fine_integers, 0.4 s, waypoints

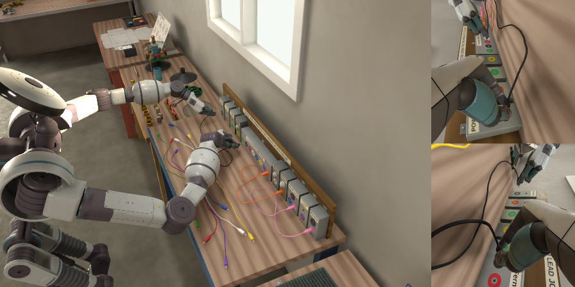R 912 173 64, 78 0 -62, 2 100 2, 0, tips 22 43 153, 24 71 156, 9 56 80. L 908 522 60, 78 5 -63, -9 100 -3, 0, tips 23 -44 153, 24 -72 156, 8 -56 79. Base. Camera 375 -1187 1194, 24 76 -61, 93 -35 -7
91189,17344,6371,383,22450,119,14,2216,4287,15260,2409,7128,15566,905,5554,7953,90832,52249,6016,-1210,22456,161,0,2272,-4443,15324,2394,-7226,15590,849,-5593,7893,0,0,0

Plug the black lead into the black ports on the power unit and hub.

92838,17234,5528,81,22445,380,0,2405,5337,14962,2565,6027,15249,905,5552,7832,92569,52167,5276,-426,22484,-94,0,2382,-5579,15005,2559,-5932,15199,848,-5595,7938,-13,-6,-1
